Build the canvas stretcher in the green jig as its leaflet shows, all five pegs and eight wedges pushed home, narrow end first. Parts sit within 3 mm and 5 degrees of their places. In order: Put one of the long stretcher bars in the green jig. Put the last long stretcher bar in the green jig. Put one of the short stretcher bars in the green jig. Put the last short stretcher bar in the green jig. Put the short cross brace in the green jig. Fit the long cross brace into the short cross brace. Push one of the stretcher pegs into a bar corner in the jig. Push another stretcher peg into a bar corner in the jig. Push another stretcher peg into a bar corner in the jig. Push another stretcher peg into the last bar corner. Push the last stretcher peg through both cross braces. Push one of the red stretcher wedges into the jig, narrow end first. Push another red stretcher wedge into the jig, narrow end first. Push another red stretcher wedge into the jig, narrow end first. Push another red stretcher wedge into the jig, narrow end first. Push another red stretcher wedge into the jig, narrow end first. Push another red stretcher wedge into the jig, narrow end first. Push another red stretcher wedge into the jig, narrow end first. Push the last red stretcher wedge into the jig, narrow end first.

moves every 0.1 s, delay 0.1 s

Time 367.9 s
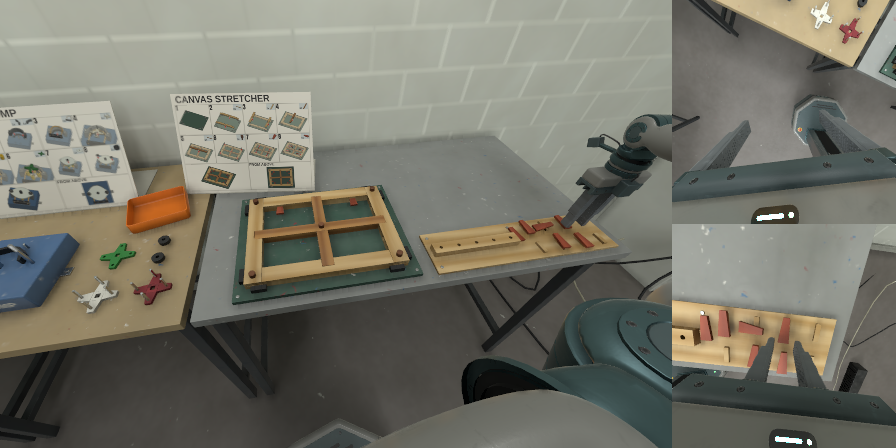C546 R665635382500600500599500514036e652551299 L371569251500600500575500566128e340542182 E475546

hold
R498498499
hold
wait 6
R499505499
R499510498
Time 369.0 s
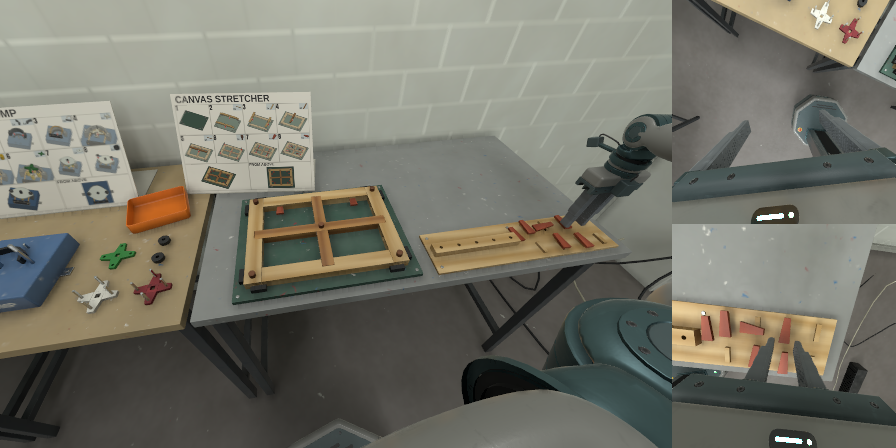C546 R664635382500600500599500514036e652551299 L371569251500600500575500566128e340542182 E475546

R500513498
R500512498
R500508499
hold
hold
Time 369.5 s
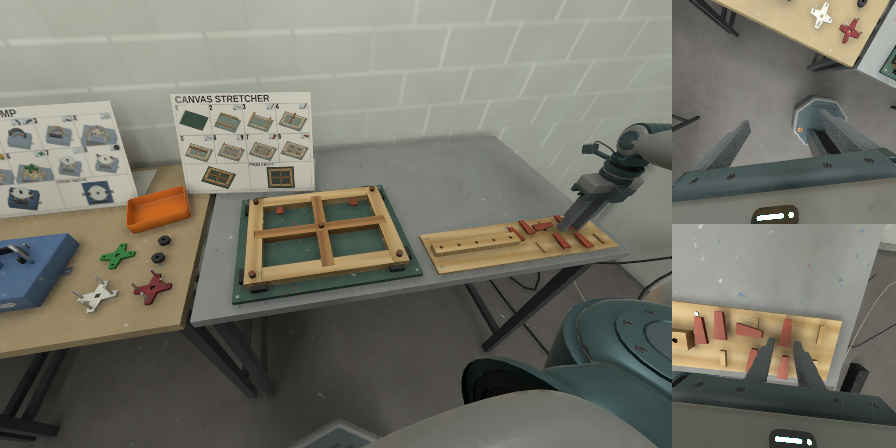C546 R664640381500600500599500514036e652551300 L371569251500600500575500566128e340542182 E475546

hold
R500498499500500500483
hold
hold
R499499499
